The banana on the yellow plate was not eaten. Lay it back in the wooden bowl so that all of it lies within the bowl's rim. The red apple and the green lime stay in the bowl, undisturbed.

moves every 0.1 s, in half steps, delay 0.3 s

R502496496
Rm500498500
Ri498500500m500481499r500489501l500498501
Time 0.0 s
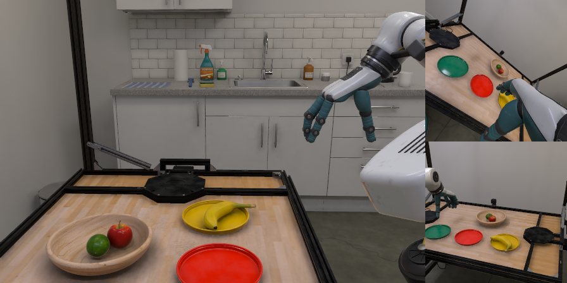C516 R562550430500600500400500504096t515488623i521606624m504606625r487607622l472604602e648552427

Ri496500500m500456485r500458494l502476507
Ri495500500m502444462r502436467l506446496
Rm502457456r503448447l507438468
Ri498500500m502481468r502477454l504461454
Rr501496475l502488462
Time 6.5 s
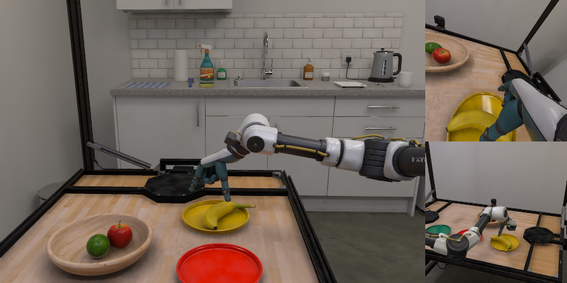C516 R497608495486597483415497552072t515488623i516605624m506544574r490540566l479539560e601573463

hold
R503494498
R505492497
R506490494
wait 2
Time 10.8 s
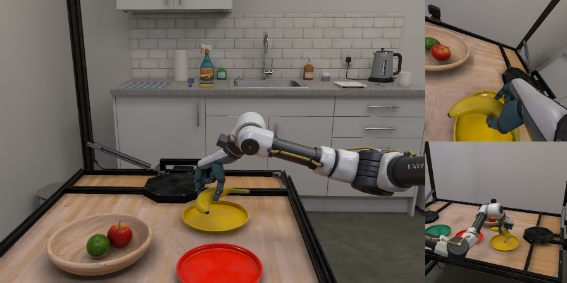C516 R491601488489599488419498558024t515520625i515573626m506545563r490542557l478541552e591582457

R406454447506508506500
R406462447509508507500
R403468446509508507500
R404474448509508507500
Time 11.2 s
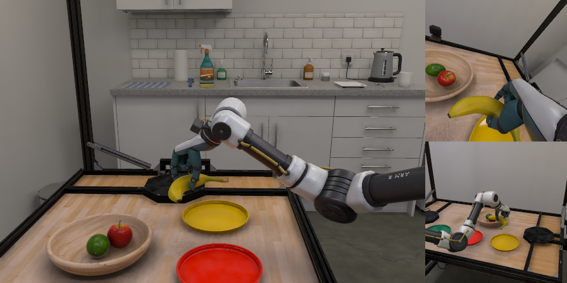C516 R476592480486599491421494561024t515521625i515573626m506545563r490543557l478541552e565588441

R403480446506508506500
R403486446506506506500
R401488447506506506500
R409492452506506506500t500510498
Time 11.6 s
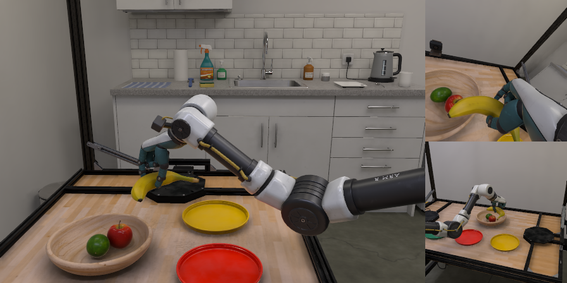C516 R453588469481598497425488565024t515521625i515573626m506545563r490543557l478541552e545583423

R420496455506504506500
R443498466
R464498479502502503500
R486498492
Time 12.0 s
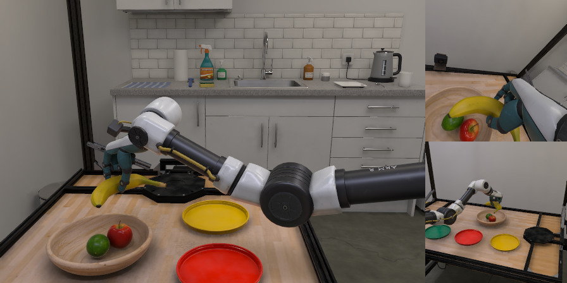C516 R435587459479598501427484567024t515520625i515573626m506545563r490543557l478541552e534568410

R498498497
hold
hold
hold
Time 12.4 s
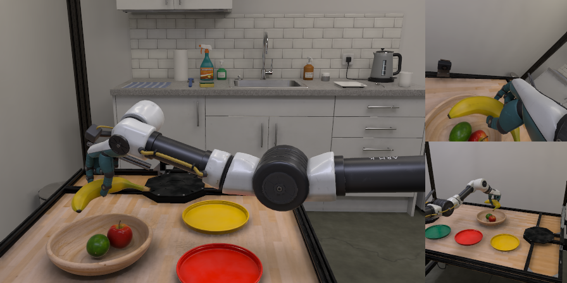C516 R431587458478598501428483567024t515520625i515573626m506545563r490543557l478541552e531562408

hold
hold
R506496499
hold
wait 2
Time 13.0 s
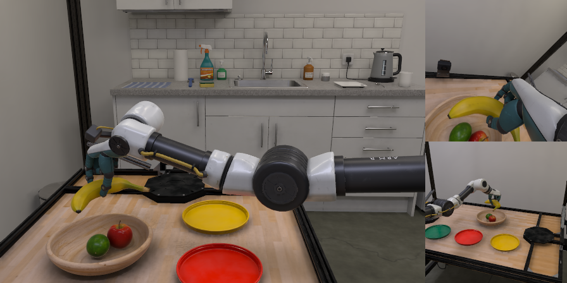C516 R431587458478597501428483567024t515520625i515573626m506545563r490543557l478541552e531562408

hold
R505492497
Re497504502
Re494514501
R505496497e490524503
R503490498e490526503
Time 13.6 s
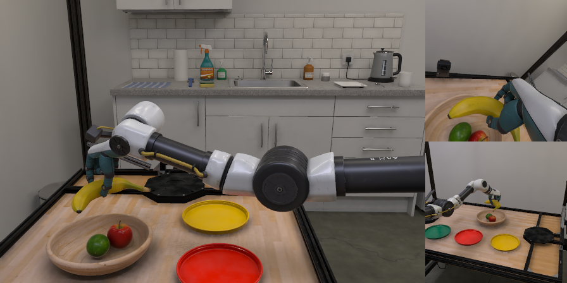C516 R431587458478597501428482567023t515520625i515573626m506545563r490543557l478541552e531562408

Re486530504
R505490497e484534505
Re482536506
Re481536504
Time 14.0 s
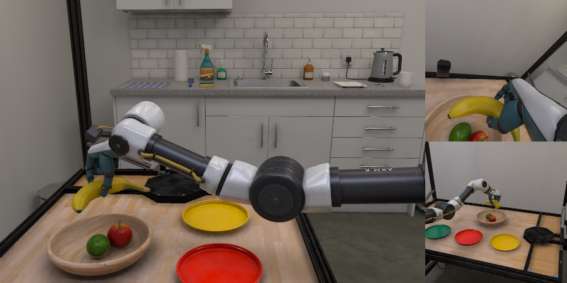C516 R431587458478597501428483567023t515520625i515573626m506545563r490543557l478541552e529569408

Re480536505
Re480534505
Re479532503
Re479528503
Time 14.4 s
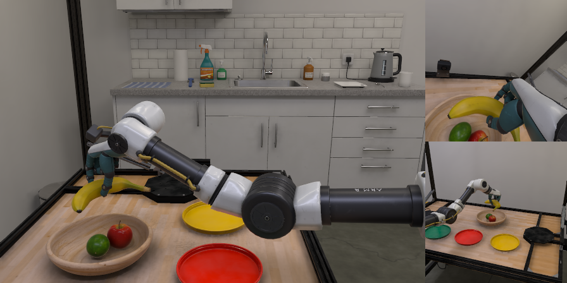C516 R431587458478597502428483567023t515520625i515573626m506545563r490543557l478541552e526578409

R503494498e479526503
R503494498e480522502
Re483520503
Re485516502
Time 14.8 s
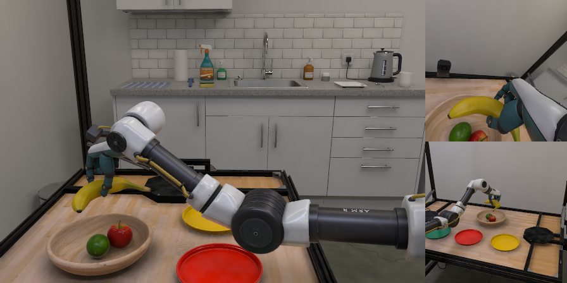C516 R431587458478597501428482567023t515520625i515573626m506545563r490543557l478541552e522585410

R505496497e487512501
R503498498e491510501
R503498498e494504501
hold
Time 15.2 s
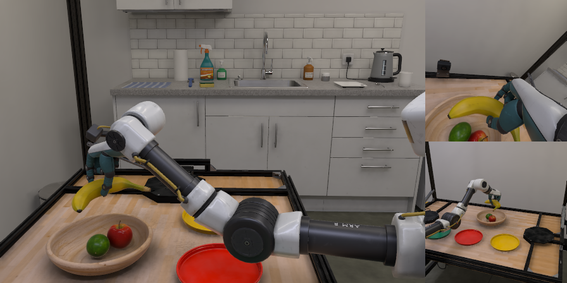C516 R431587458478597501428483567023t515520625i515573626m506545563r490543557l478541552e518590410

R502498496
hold
hold
hold
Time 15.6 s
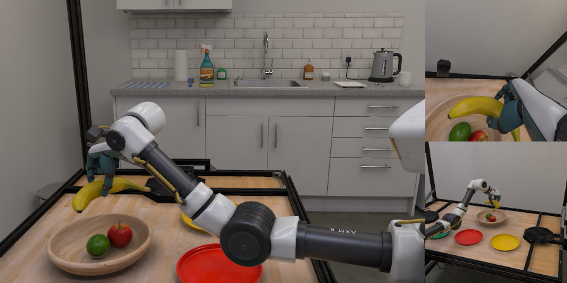C516 R432587458478597501428482567023t515520625i515573626m506545563r490543557l478541552e518591410

hold
R491502501
R479510503499502498500
R466526506
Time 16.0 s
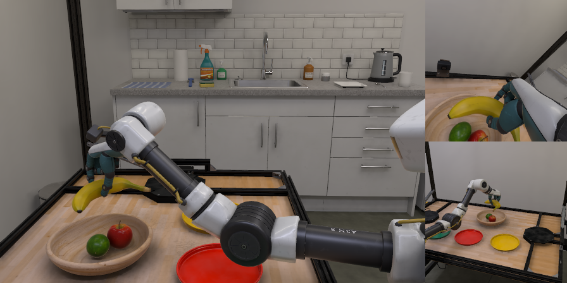C516 R431587458478597501428483567023t515520625i515573626m506545563r490543557l478541552e518591410

R465544507499504498500
R467568508
R474584506500504500500
R486584504501504497500
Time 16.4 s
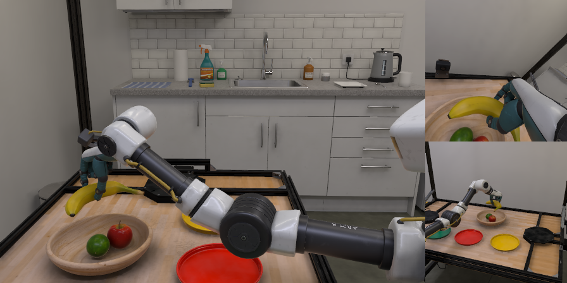C516 R425593459479598501429484568023t515520625i515573626m506545563r490543557l478541552e517585409

R494570501500502496500
R502550499500502496500
R505538497498502497500
R507528496
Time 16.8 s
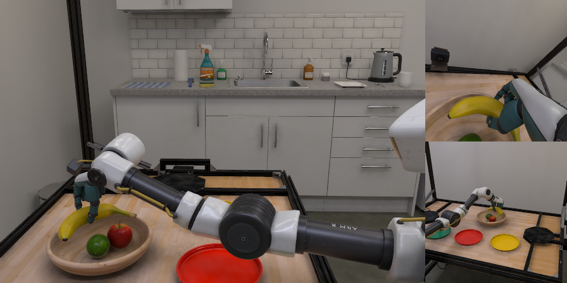C516 R420611461482598501430487570023t515521625i515573626m506545563r490543557l478541552e517586409

R507518496499500498500
R507512496
R507506496
hold
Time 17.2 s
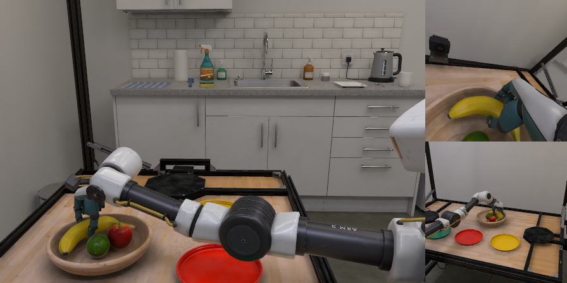C516 R421616461483599500430488571023t515521625i515573626m506545563r490543557l478541552e517588409

hold
hold
R508496498
hold
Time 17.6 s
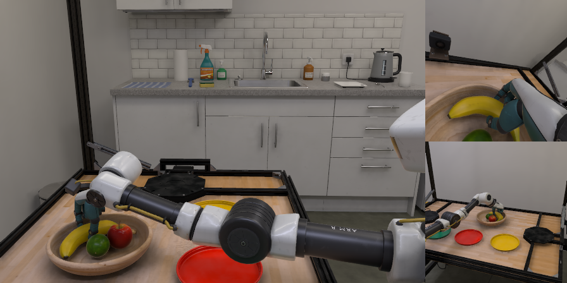C516 R420618461484599500430489571023t515521625i515573626m506545563r490543557l478541552e517588409

Rt501509498i501491498m500500501r500500501
R507496496t500505499i500495499m500499505r500499504l501499502
Rt500499500i500500499m500498508l501498506
Rt500499500i499502500m500500506r500498507l500499504
Rt500499500i500502500m500500506
Rm500500504r500499504l500500502
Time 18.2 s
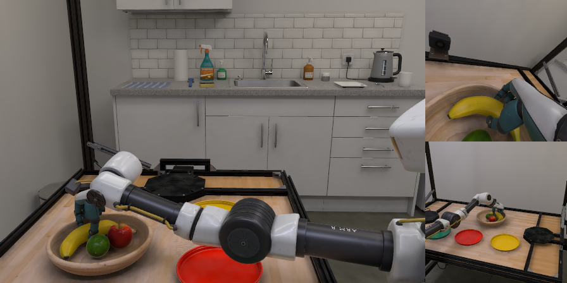C516 R421618461484599500430489571024t515520624i515573626m506544566r490542559l479540553e517588409

R507490496m500500502r500500502
R507476496m500500501
R507452496502500503500m500500501r500500501l500500502
R509428495504500507500i500499500
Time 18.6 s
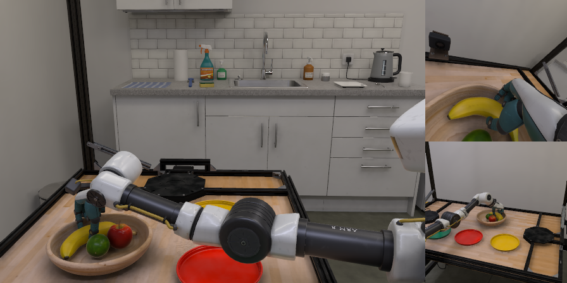C516 R421618461484599500430489571026t515519624i515576626m506543574r490540565l478539558e517588409

R517410493504500507500
R525400487501500502500
R533398485499500498500l501500500
R539400484497500495500
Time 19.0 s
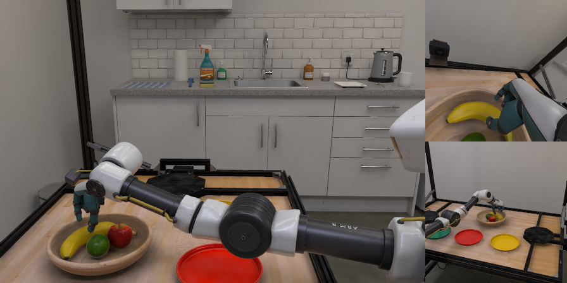C516 R421608461481598501431486570026t515519624i515575626m506543574r490540566l478539559e517585409

R539426484496500493500
R535454484
R525482487
hold
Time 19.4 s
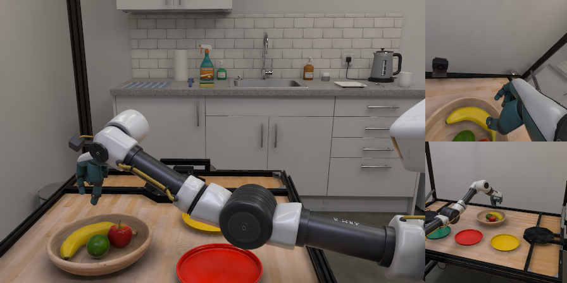C516 R427587458483598500430488571026t515519624i515575626m506543574r490540566l479539559e517578408

hold
hold
hold
hold
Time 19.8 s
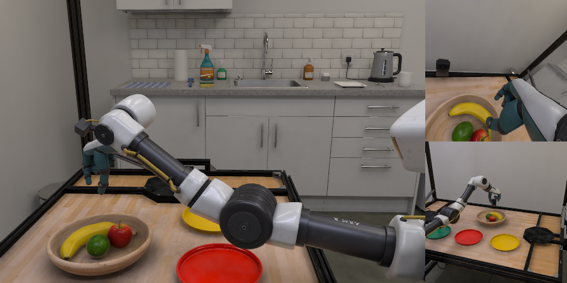C516 R430585457484599499430489571026t515519624i515575626m506543574r490540566l479539559e517580408

hold
hold
hold
hold
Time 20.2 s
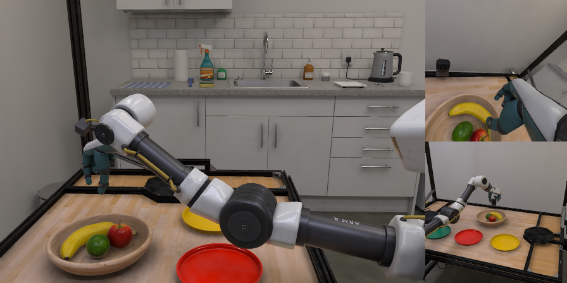C516 R430585457484599499430489571026t515519624i515575626m506543574r490540566l479539559e517580408

hold
hold
hold
hold
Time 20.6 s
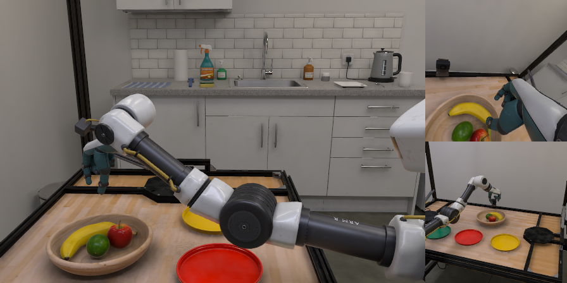C516 R430585457484599499430489571026t515519624i515575626m506543574r490540566l479539559e517580408

done
